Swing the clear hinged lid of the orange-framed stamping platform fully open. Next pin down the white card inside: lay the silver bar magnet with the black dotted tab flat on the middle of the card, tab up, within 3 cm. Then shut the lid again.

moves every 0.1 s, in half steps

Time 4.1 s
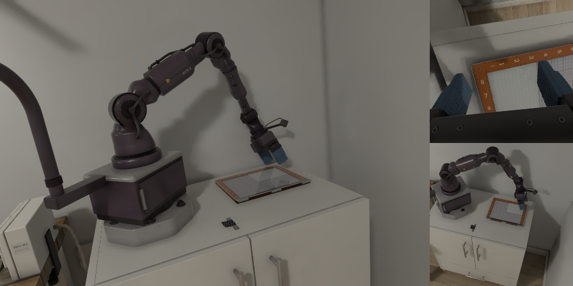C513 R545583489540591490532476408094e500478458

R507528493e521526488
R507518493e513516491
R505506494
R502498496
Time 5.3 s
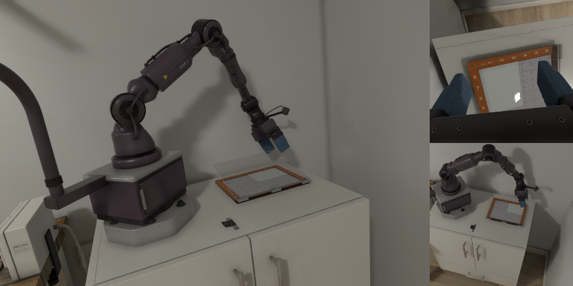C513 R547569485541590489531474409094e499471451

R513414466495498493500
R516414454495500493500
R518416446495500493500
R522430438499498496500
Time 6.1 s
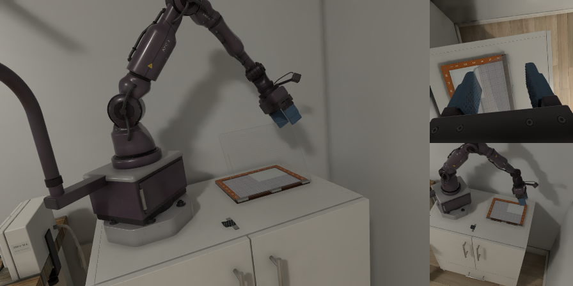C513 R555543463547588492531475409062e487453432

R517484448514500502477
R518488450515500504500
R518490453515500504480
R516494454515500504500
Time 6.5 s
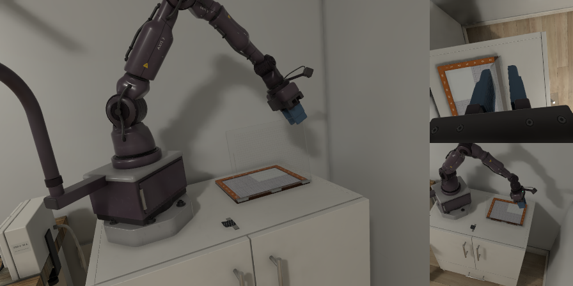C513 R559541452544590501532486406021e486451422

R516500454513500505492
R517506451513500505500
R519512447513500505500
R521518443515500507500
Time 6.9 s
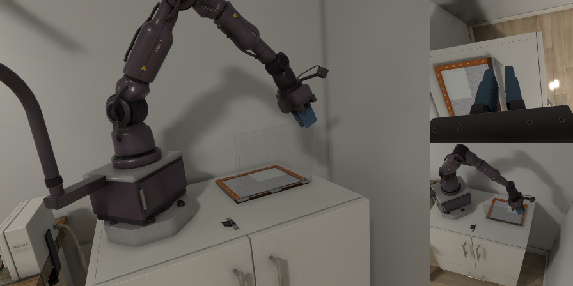C513 R563542441541591511532497405013e487454411

R522524441517500507517
R519532440519500509500
R519540440519500509526
R519548444519500509500
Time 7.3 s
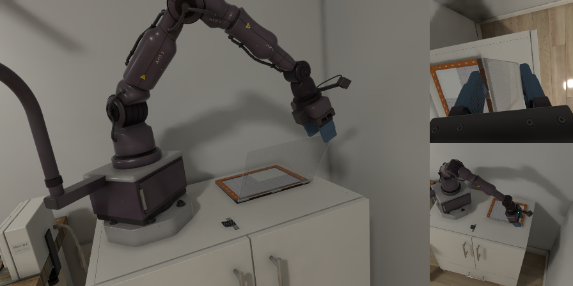C513 R567550428535591523532512406050e491463395

R517554448517500507519
R515562452519498509500
R517566451519498509507
R516572457519500509500
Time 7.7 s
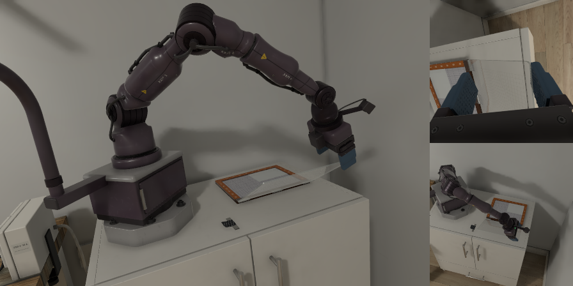C513 R571563418528589536532527409076e495479381

R514572461515500507500
R510574469508500504500
R508576477
R506570484500500500500
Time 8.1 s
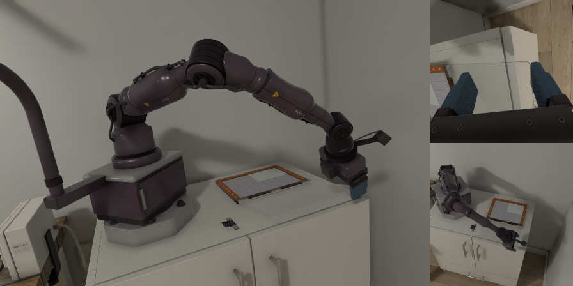C513 R573579412526587541531533411076e498495376

R503562490
R502550496e507540500
R500540500e504532499
R500526497
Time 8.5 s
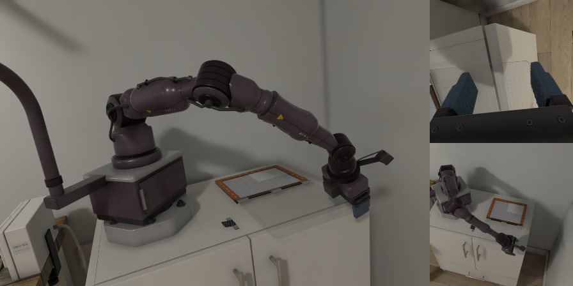C513 R573589411526587541531533411076e500504376

R503516493
R504504488
R504496485
R505494489
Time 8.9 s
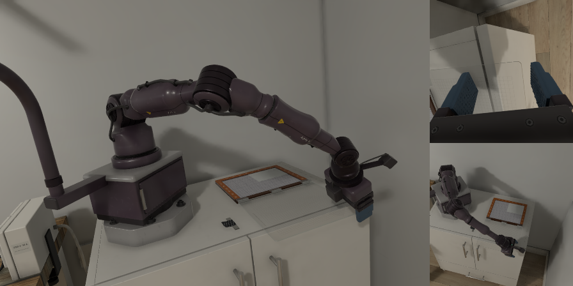C513 R574590408526588541531532411076e500506375

hold
hold
hold
R493478500498500501500
R480458499497500500500
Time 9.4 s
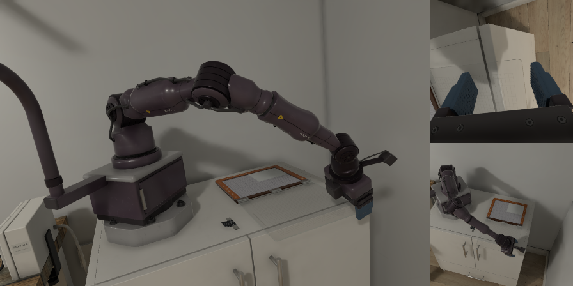C513 R573587408526588540531532410076e499505375

R454450498492500496500
R424456497485500493500
R406470496483500493500
R397486497483500493500
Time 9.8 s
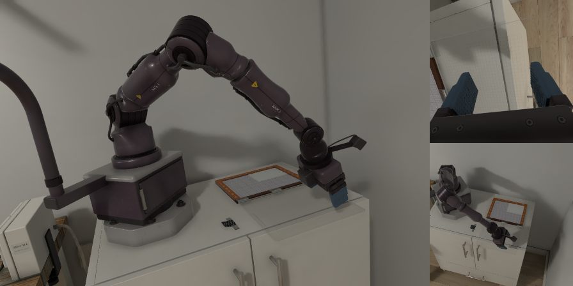C513 R557579407531590531532521408076e492486374

R396496498483500493500
R394498499485500496500
R394500499486498500500
R394504499485498503500
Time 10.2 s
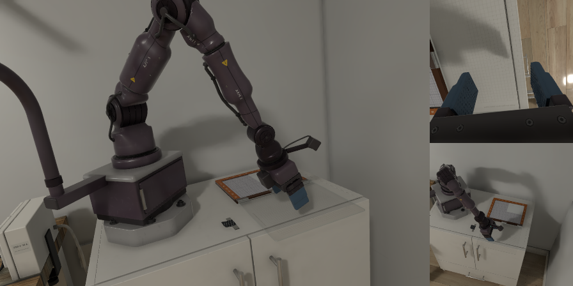C513 R534579407533592520533509406076e487468383

R393506498485498506500
R393508498486500508500
R396514498490500510500
R401520499490498510500
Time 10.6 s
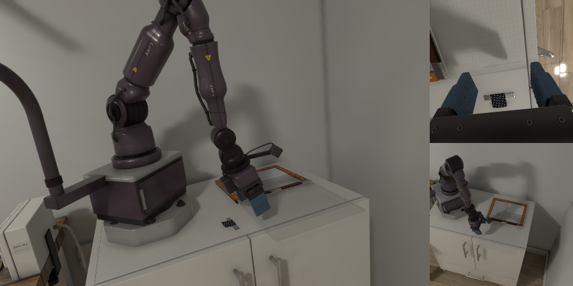C513 R511581407528595512533503405076e489460397

R423526498491498509500
R447528498495498506500
R474520499
R490508500498500501500
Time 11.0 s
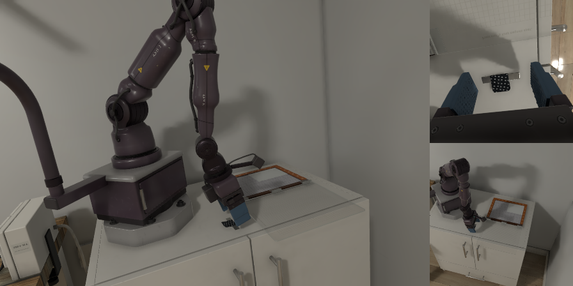C513 R502585406525596509533500406076e494463401

hold
hold
R505510507500502500500
R508522511500506500500
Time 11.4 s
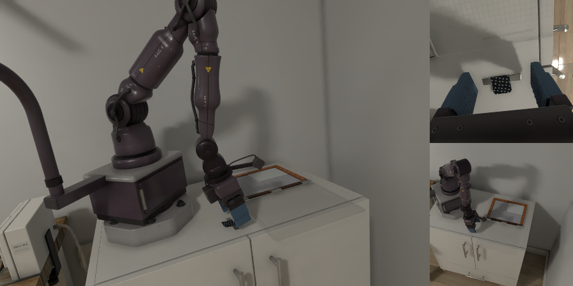C513 R502587407525597508532500405076e496464402

R506524508
R502518503
R503512500
hold
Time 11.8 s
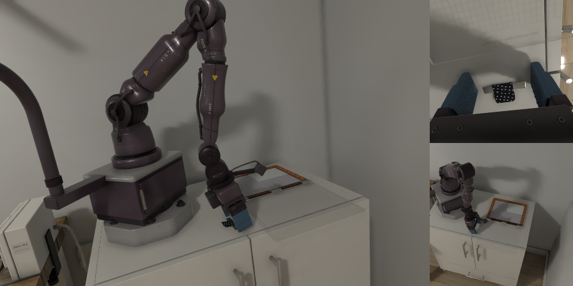C513 R503590408525597508531500405076e500469403

hold
R500502500
R500502500500500500479
hold
hold
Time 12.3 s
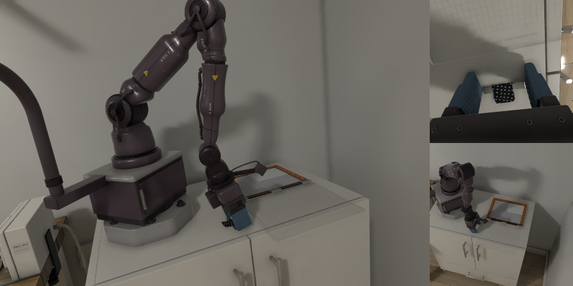C513 R503590408525597508531500405061e500469403

hold
hold
R500502500500500500492
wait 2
R503482508
R508462519
R522452541
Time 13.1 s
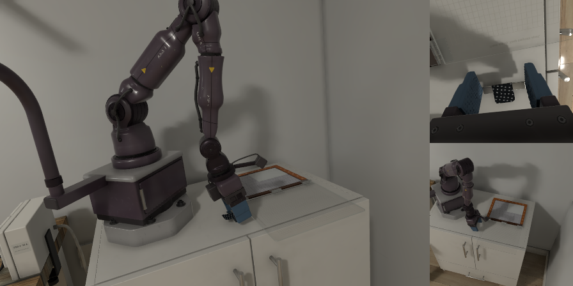C513 R504585411525597508531500405061e497464405

R534454564
R540464580
R544474586
R547484590
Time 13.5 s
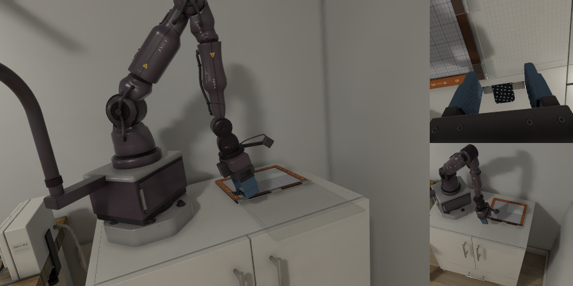C513 R513578428524597508531500405061e493457420

R547488590500498500500
R545492591
R545494591
R545498591
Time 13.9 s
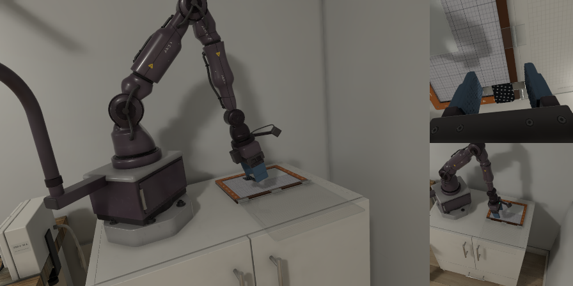C513 R523576447524597508531500405061e492457436

R547500590
R547502590
R547504590502498499500
R545512588
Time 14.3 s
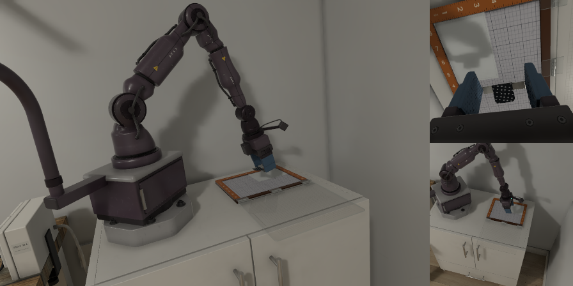C513 R533577467524597508532500405061e491461450

R542522583
R531532564
R520538542
R511536519
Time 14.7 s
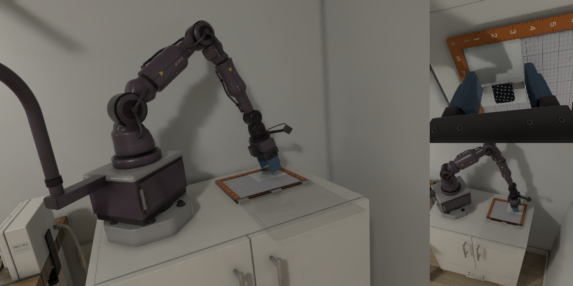C513 R539584479524597508532500405061e493470460

R503528505
R502518499
R500510497
R500506500
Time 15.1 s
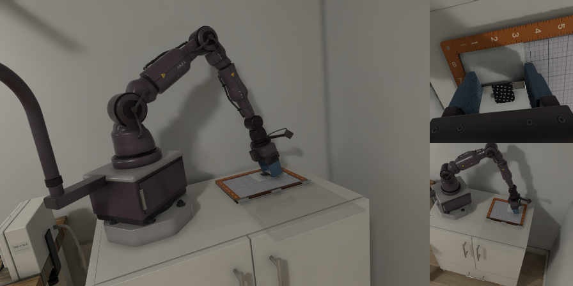C513 R539588479525597509532500405061e496474461

hold
R500500500
hold
R500498500500500500510
R500500500500500500507
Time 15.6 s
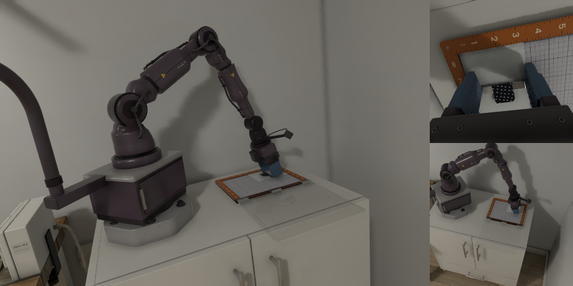C513 R539588479525597509532500405071e496474461

hold
hold
R500496497
R503482490
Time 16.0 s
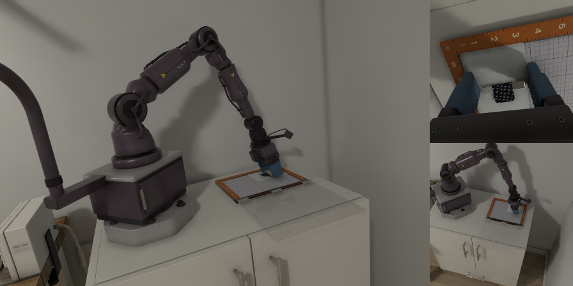C513 R539588479525597509532500405068e496474461

R509466479503500500500
R521462453507500500500
R533466430510500500503
R540474415512500499500
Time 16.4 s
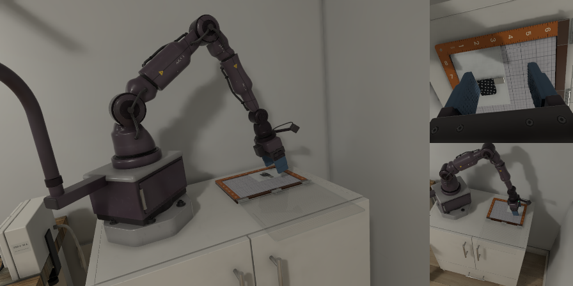C513 R543581469525596513532504405071e498468448

R542482411512500499500
R541490409513502501500
R541494409513502501500
R543496408513500501500
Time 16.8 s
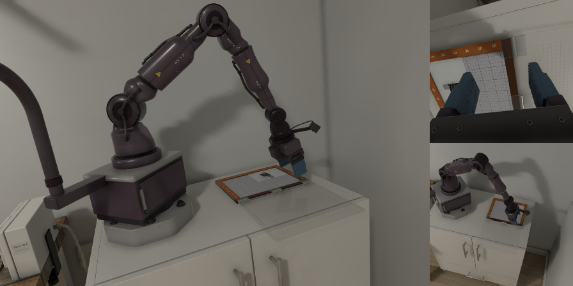C513 R552578450525595521532513406071e503468423

R543496408513500498503
R543500408513502498500
R543502408513502501500
R543504408513500501500
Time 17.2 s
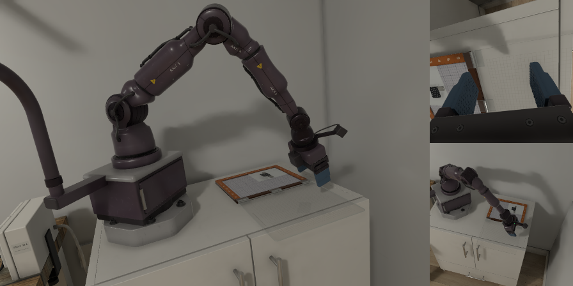C513 R561578431525592530531522408074e503475400

R541506409512500499500
R540512411512502499500
R537518417512502499500
R529528438509502499500
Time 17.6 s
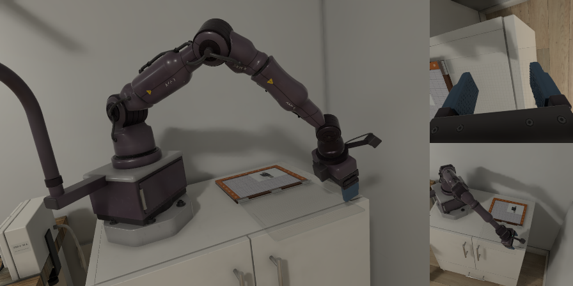C513 R570580412525589538531530410074e502487386

R518532460504500499500
R509520481503500500500
hold
R500500500
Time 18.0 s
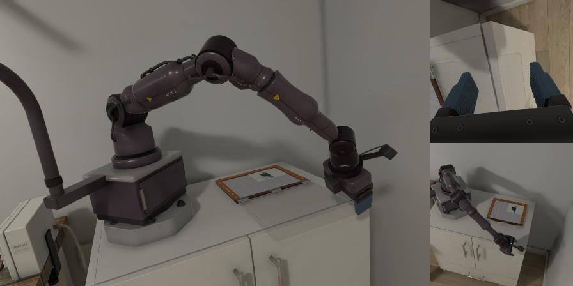C513 R572584407525588541531533411074e502493383

hold
R501504502
R503520505
R507536510
R505536514
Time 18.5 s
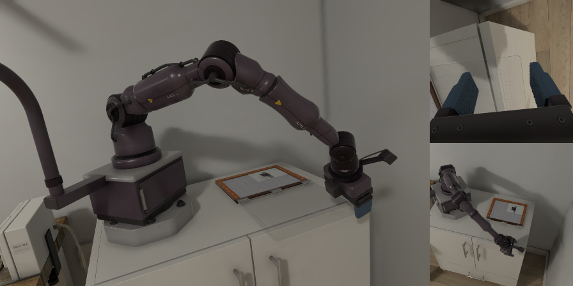C513 R573588408525588541531533411074e504497383

R502528516
R501512512
R499500508
R499484506
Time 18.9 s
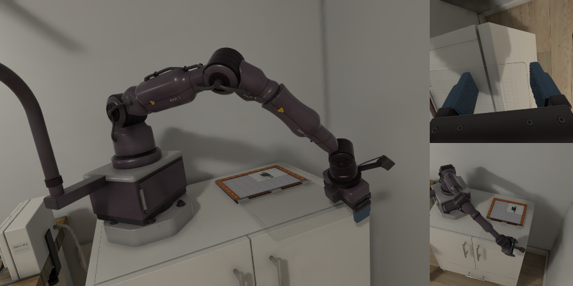C513 R573591410525588541531533411074e505499384

R500474503
R500462500
R498452501
R499442506
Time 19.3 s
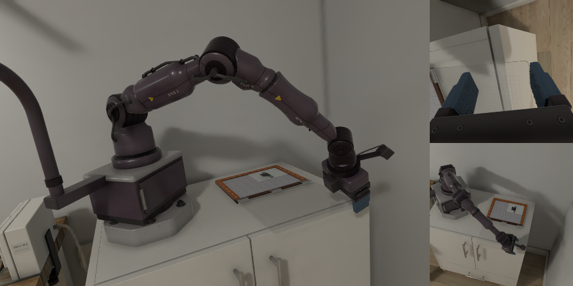C513 R573584410526588541531532411074e503493385

R497436510
R496428518498500497500
R491424526495500496500
R488422535491500494500
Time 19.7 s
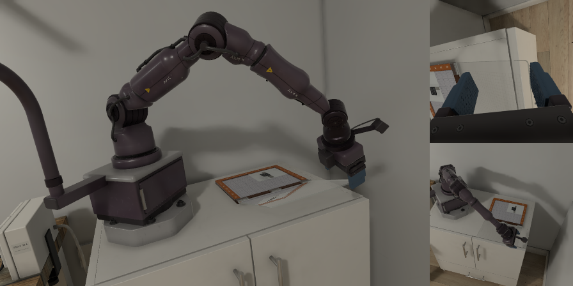C513 R572569414527588539531530410074e500480387

R486424542485500493500
R484428550485500493500
R482434557484500492500
R481442560483500493500
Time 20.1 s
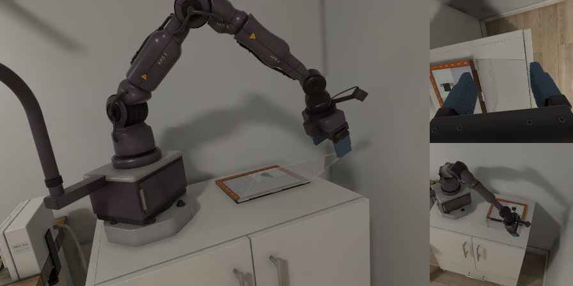C513 R569553423532590528532518407074e494464399

R480450561483500493485
R480460558484500492500
R480470558484500492464
R482478557483500493500
